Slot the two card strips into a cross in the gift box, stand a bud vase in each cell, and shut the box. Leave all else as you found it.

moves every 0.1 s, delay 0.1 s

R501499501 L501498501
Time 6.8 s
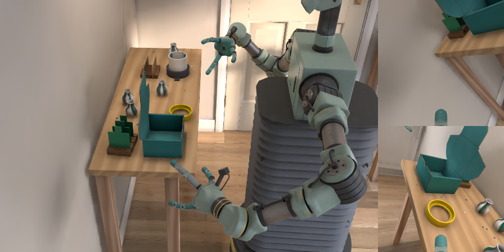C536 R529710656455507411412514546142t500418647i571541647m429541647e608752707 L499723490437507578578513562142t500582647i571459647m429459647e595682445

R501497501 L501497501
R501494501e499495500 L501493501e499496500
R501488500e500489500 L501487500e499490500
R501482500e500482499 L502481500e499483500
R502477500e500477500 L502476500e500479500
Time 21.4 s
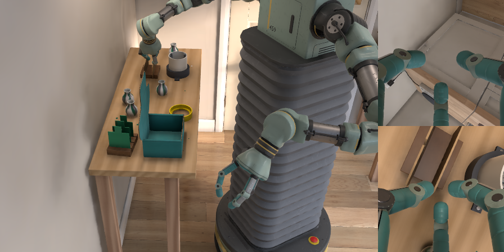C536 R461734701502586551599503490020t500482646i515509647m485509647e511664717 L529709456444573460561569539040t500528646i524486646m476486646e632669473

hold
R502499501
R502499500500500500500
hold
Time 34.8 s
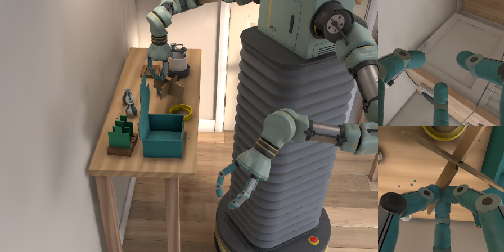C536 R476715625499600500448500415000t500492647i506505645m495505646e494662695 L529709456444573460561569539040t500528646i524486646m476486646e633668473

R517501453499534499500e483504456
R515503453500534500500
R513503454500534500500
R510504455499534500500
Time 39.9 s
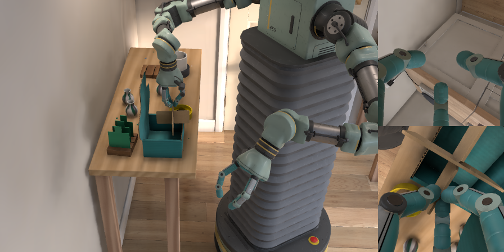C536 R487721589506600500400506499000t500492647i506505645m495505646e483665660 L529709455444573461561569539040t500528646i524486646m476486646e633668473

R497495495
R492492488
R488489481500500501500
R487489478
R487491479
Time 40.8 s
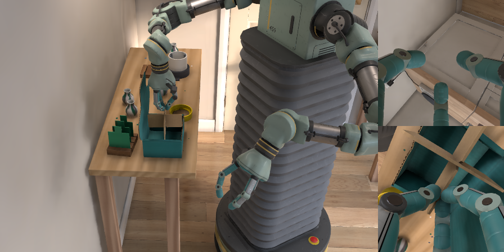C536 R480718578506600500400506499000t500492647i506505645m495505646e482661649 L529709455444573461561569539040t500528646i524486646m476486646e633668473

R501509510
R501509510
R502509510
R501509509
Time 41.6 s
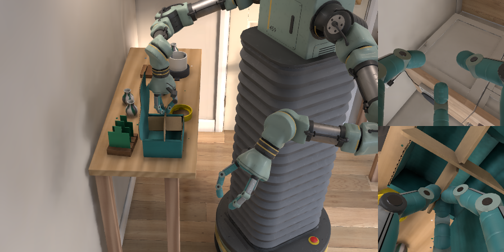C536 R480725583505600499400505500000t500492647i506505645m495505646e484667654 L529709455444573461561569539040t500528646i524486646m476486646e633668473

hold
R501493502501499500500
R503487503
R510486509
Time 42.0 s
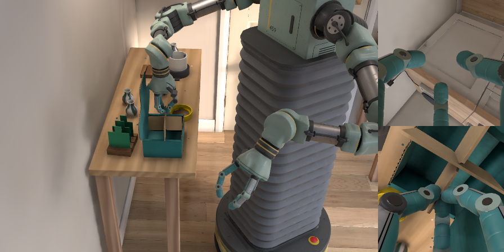C536 R480724584505600500400505499000t500492647i506505645m495505646e484667654 L529709455444573461561569539040t500528646i524486646m476486646e633668473

R517491515
R518496517
R515498514500500499500
hold
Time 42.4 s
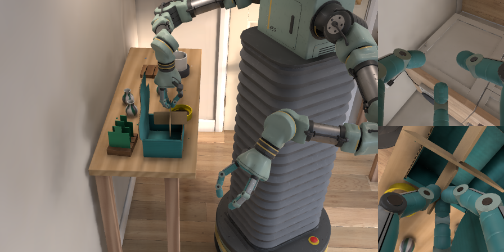C536 R486721588505600500400505499000t500492647i506505645m495505646e483664658 L529709455444573461561569539040t500528646i524486646m476486646e633668473

R504499504
hold
hold
hold
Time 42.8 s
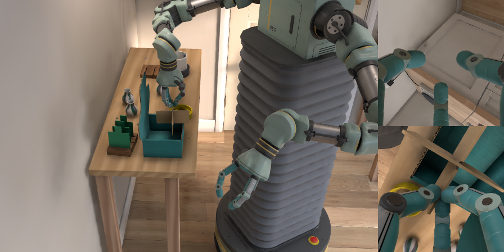C536 R487721589506600500400506499000t500492647i506505645m495505646e483664660 L529709455444573461561569539040t500528646i524486646m476486646e633668473

R498499501497500500500
R496499502494501501500
R492500503489501501500e508516519
R489501504486501501500
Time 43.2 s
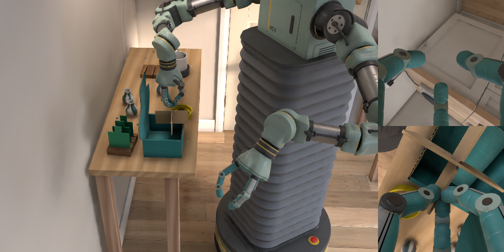C536 R486721589505600496400505500000t500492647i506505645m495505646e484665662 L529709455444573461561569539040t500528646i524486646m476486646e633668473

R487502504483501501500
R487503504483502502500
R490510503486501502500
R494519502491501501500
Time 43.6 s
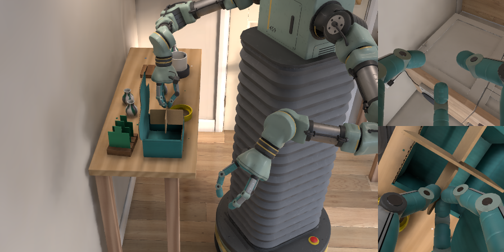C536 R481723590504597475400504500000t500492647i506505645m495505646e488672672 L529709455444573461561569539040t500528646i524486646m476486646e633669473

R497527501495500500500
R499530501
R500530500500500500500
R501527500501500501500
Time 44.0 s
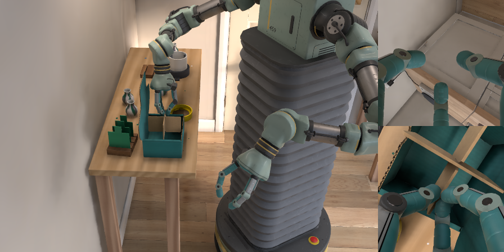C536 R480733590504595470400504500000t500492647i506505645m495505646e493679676 L529709455444573461561569539040t500528646i524486646m476486646e633669473

R501520500504500500500
R501513500507500500500
R500507499509500500500
R501505499510500500500
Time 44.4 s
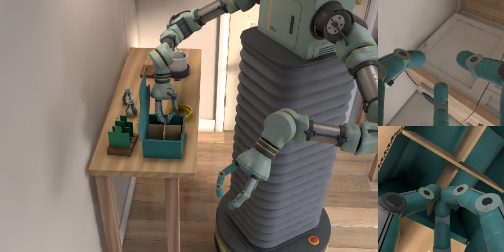C536 R480740589504597476400504500000t500492647i506505645m495505646e494683673 L529709455444573461561569539040t500528646i524486646m476486646e633669473

R501504499510500499500
R501503500509500499500
R500502500508500500500
R501503501508500500500
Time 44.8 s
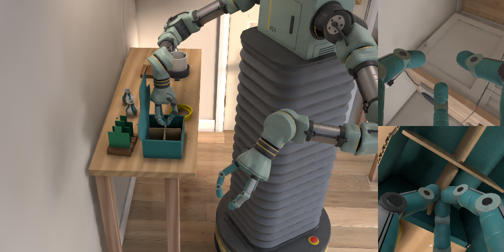C536 R480742589505599488400505501000t500492647i506505645m495505646e492681666 L529709455444573461561569539040t500528646i524486646m476486646e633669473

R500502500507500500500
R500502500506500500500t500514493i486491491m514490490
Rt500505498i495497497m505497497
Rt500499500i501500500m499500500
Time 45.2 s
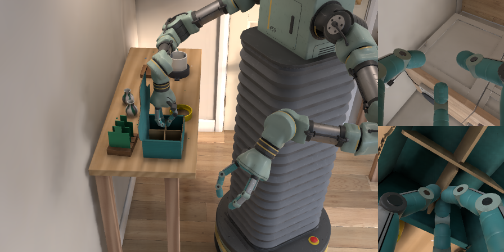C536 R480744589505600496400505501000t500491647i506505645m495505646e491680661 L529709455444573461561569539040t500528646i524486646m476486646e633669473

R501499501t500498500i502501500m498501500
Rt500497499i503501499m498501499
Rt500497499m498501499
Ri501500500m498501500
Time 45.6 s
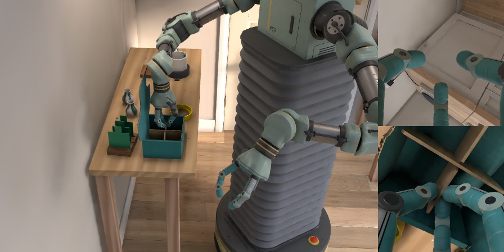C536 R480744589505600497400505501005t500488647i508506645m493506646e491680660 L529709455444573461561569539040t500528646i524486646m476486646e633669473

Rt500498500m497501501
Ri502500502
R500498501m497500501
R500494500i502500501
R500488500e498497496
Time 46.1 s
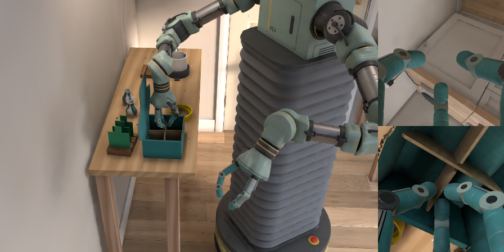C536 R480744589505600497400505501011t500485647i511507646m489507646e491680660 L529709455444573461561569539040t500528646i524486646m476486646e633669473

R501480500i501500500e496493497
R502476504500499500500t500497500i504502500m496502500
R503479519500494501500t500488500i511506500m489506500
R505485537500489503500t500487500i512507501m488507500
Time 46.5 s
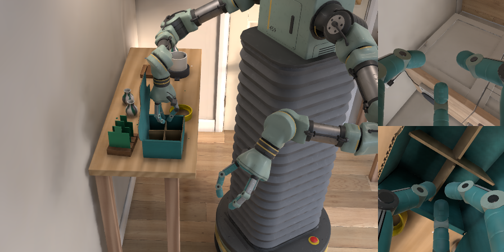C536 R480737589504600497400504500015t500484647i513507646m487508647e489678660 L529709455444573461561569539040t500528646i524486646m476486646e633668473

R506491552500485506500m491505500
R505494559499482509500i505503500
R500496562499480513500
R495498561500480516500
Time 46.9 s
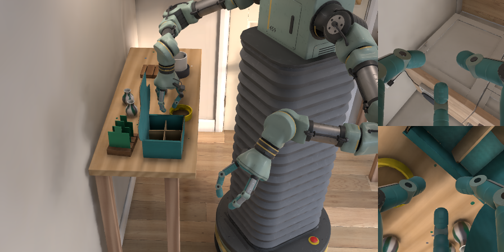C536 R481734608496600496402495480039t500472647i524514647m476514647e491674677 L529709455444573461561569539040t500528646i524486646m476486646e633668473

R486499558502479515500
R478500554505479512500
R465500548507478503500
R456500539509478494500e500488509
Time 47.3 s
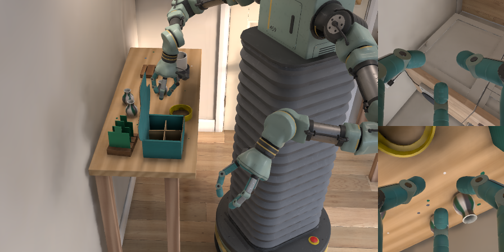C536 R475734629480598496413480455040t500472647i524514646m476514647e499670699 L529709456444573461561569539040t500528646i524486646m476486646e633669473

R447499524509477489500e489495487
R444499508508477489500
R448499489507477493500
R457500477505479497500
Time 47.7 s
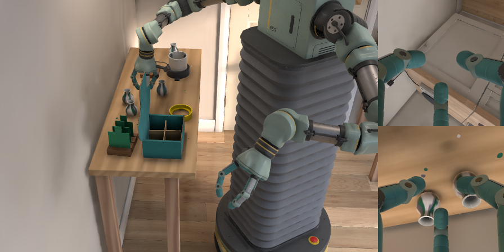C536 R455734637492600502429496430040t500472647i524514646m476514647e497667697 L529709456444573460561569539040t500528646i524486646m476486646e632669473

R471500475504484499500
R482499480502489500500
R492499489501494501500
hold
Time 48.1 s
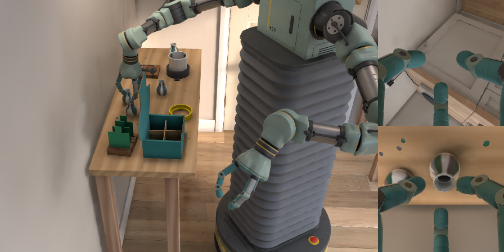C536 R444735628494600505444501417040t500472647i524514646m476514647e490669683 L529709455444573461561569539040t500528646i524486646m476486646e633668473

hold
hold
hold
hold
hold
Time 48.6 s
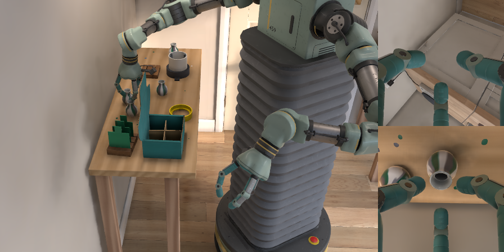C536 R444735628493600505444500417040t500472647i524514646m476514647e490669681 L529709456444573461561569539040t500528646i524486646m476486646e633668473

R501499500
R501499499
hold
hold
hold
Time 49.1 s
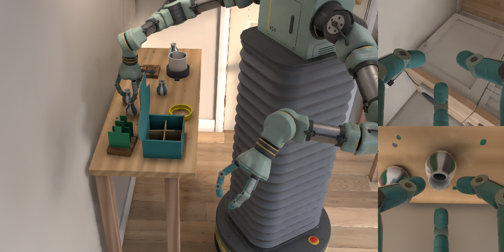C536 R444735627493600505444500417040t500472647i524514646m476514647e490669681 L529709455444573461561569539040t500528646i524486646m476486646e633668473

R500505502
R500511504
R500517504
R500518504t500505500i497498500m504498500
R500517503t500506500i496498500m504497500
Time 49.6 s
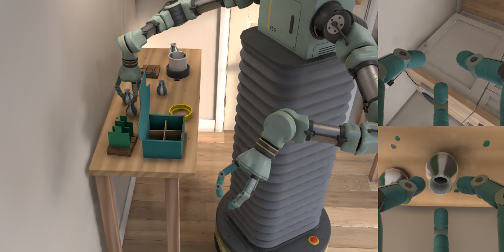C536 R443738628493600505444501417040t500472647i524514646m476514647e490671681 L529709455444573461561569539040t500528646i524486646m476486646e633668473

R500513502t500506500i496498500m504497500
R500508501t500506500i496498500m504497500
Rt500506500i496498500m505498500
Rt500506500i496497500m505498500
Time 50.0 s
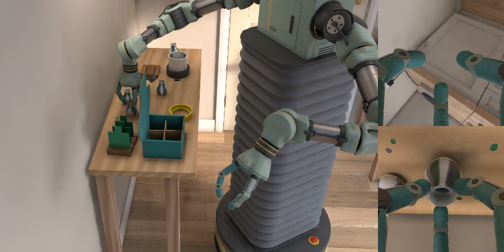C536 R443744629493600505444501417029t500479647i520512647m480511647e491674680 L529709455444573461561569539040t500528646i524486646m476486646e633668473

Rt500503499i498498499m503499499
Rt500505497i493496497m506496497
R502498501t500508495i489493494m511493494
R504492502t500509495i488493494m511493494
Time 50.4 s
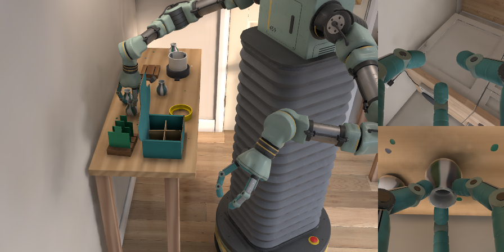C536 R443745629493600505444500417025t500481647i519511647m482510647e492674680 L529709455444573461561569539040t500528646i524486646m476486646e633668473

R509485504t500509496
R522480509
R536479515499500500500
R548479515
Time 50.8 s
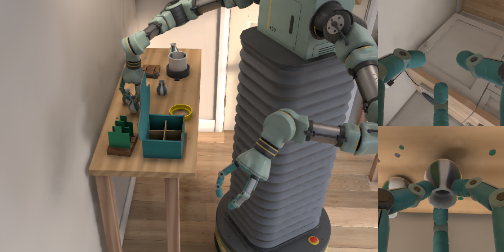C536 R448740630493600505444500417024t500482646i519511646m483510646e492672684 L529709455444573461561569539040t500528646i524486646m476486646e633668473

R555478511
R556477499
R555476486
R549476472
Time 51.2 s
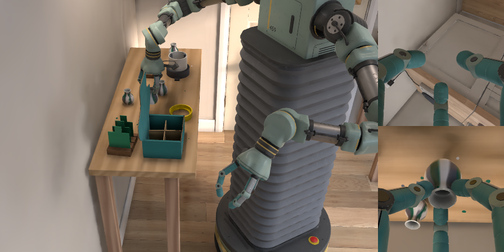C536 R467732633492600504445499417024t500482646i519511646m483510646e496667696 L529708456444573460561569539040t500528646i524486646m476486646e633668473

R543476462
R535477454500500499500
R529479449
R523484445e480500443
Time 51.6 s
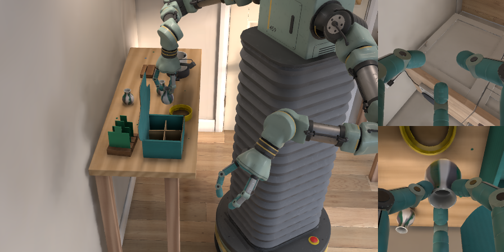C536 R482723618493600504444499417024t500482646i519511646m483510646e491665689 L529709455444573461561569539040t500528646i524486646m476486646e632669473

R518489442499500499500e484503439
R512496443
R508502448
R504505459
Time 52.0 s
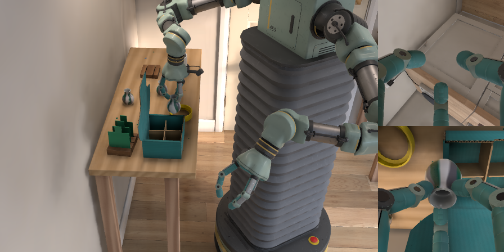C536 R489720597494600504444500417024t500482646i519511646m483510646e485665667 L529709455444573461561569539040t500528646i524486646m476486646e633668473

R502505472
R500502486
hold
hold
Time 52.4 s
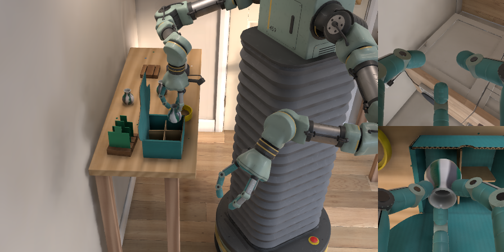C536 R489722587494600504444500417024t500482646i519511646m483510646e484666655 L529709455444573461561569539040t500528646i524486646m476486646e633668473

R501499502
Rt500508497m511495495
R501499501
hold
R500503502
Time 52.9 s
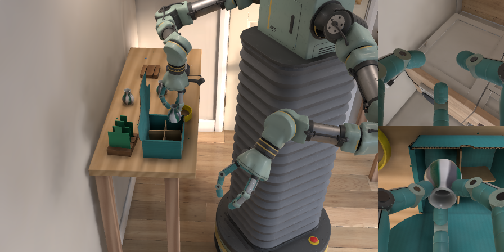C536 R489722587494600503444499417024t500482647i519511646m483510646e484667655 L529709455444573461561569539040t500528646i524486646m476486646e633668473

R499510504
R499520505e508520503
R500529504e512527503
R501534503
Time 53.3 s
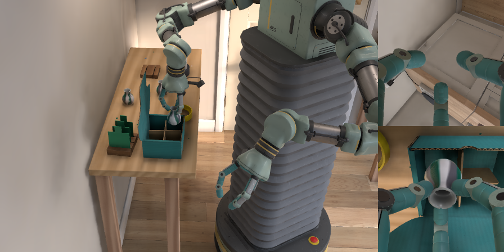C536 R489726587494600503444499417024t500482647i519511646m483510646e485670656 L529709455444573461561569539040t500528646i524486646m476486646e633668473

R501532502
R500526501
R501520501
R501515501
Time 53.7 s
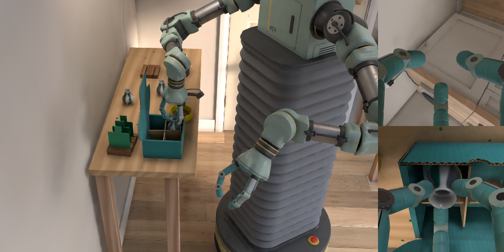C536 R489738588494600504444500417024t500482647i519511646m483510646e490679656 L529709455444573461561569539040t500528646i524486646m476486646e633668473

R501512501
R500508501t500504499i494496498m506497498
Rt500501500i499500500m501500500
Rt500499500i501501500m499501500
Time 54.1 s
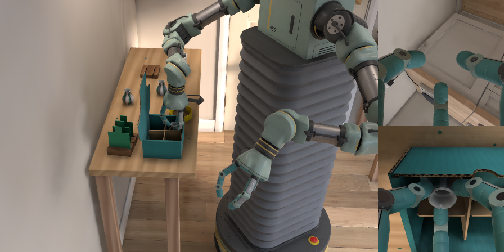C536 R489744588494600503444500417024t500481647i519511646m483510646e492682656 L529709455444573461561569539040t500528646i524486646m476486646e633668473

Rt500497500i502501500m498501500
Rt500496499i503502499m497502499
hold
Rt500497500i501501500m498501500
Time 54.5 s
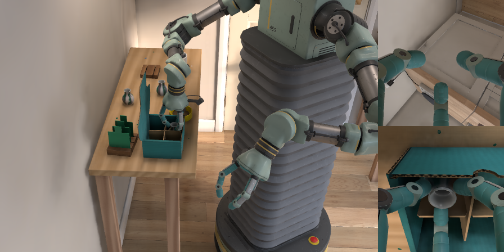C536 R489744588494600503444499417030t500478647i521512647m480511647e492682656 L529709455444573461561569539040t500528646i524486646m476486646e633668473

Ri499499500
hold
Ri499499500
hold
hold
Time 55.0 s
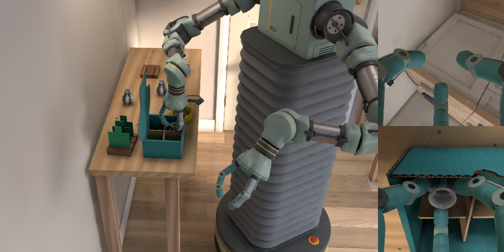C536 R489744588494600503444499417033t500476647i521512646m479512646e492682656 L529709455444573461561569539040t500528646i524486646m476486646e633668473

hold
hold
R500499502
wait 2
R501499502
R501495502
R501489502t500499500
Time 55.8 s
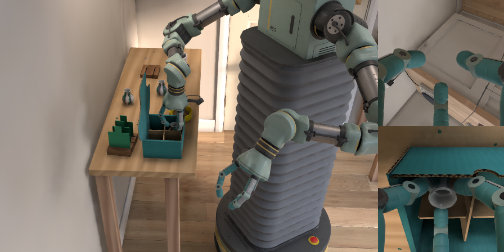C536 R489744588494600503444499417033t500476647i521512646m479512646e492682656 L529709455444573461561569539040t500528646i524486646m476486646e633668473

R501481505
R501475510499502500500
R501475524498506501500t500497500i503502500m497502500
R499481542497511502500e500489543
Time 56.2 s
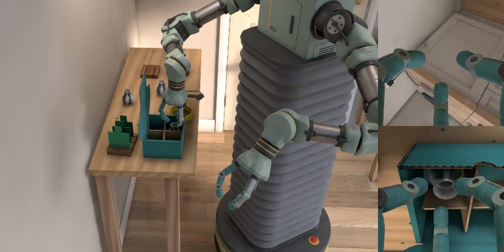C536 R489738589494600503444499417034t500475647i521512646m478512646e490678658 L529709455444573461561569539040t500528646i524486646m476486646e633668473

R495489556496514504500m498501500e508494559
R488495562494515507500
R480498560492515510500
R474500557492514513500
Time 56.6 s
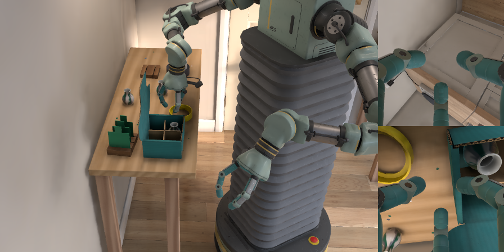C536 R486733607489599499432491427040t500472647i524514646m476514647e492675678 L529709455444573461561569539040t500528646i524486646m476486646e633668473

R468500554493514512500
R464499551496514507500
R459498547498514500500
R455498543500515493500
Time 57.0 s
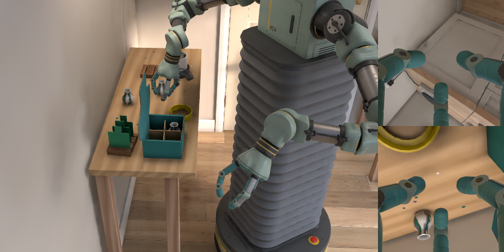C536 R475734627475597494422476443040t500472647i524514646m476514647e500670700 L529709456444573461561569539040t500528646i524486646m476486646e633668473

R452497540500515488500
R449496537499515487500
R448497532498516489500
R449499526497516493500
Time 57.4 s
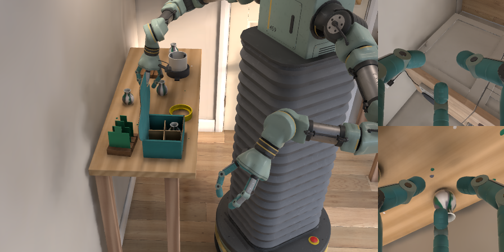C536 R457733642486599497410486459040t500472647i524514646m476514647e500664704 L529709455444573461561569539040t500528646i524486646m476486646e632669473

R456501519497514496500
R467503513498511498500
R480503508499508500500
hold
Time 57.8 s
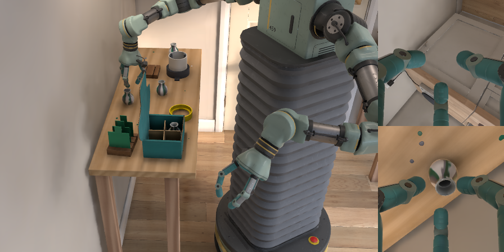C536 R440734650493600496403492477040t500472647i524514646m476514647e496664699 L529709456444573460561569539040t500528646i524486646m476486646e633668473

hold
hold
hold
hold
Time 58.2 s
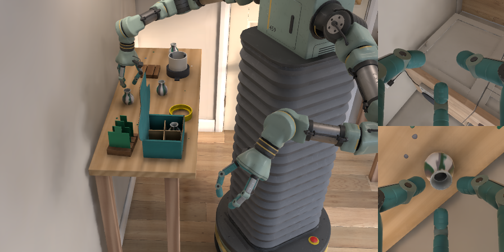C536 R438735651493600496402492480040t500472647i524514646m476514647e496665698 L529709456444573460561569539040t500528646i524486646m476486646e633668473

R501499500
R501499499
hold
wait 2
R501505500
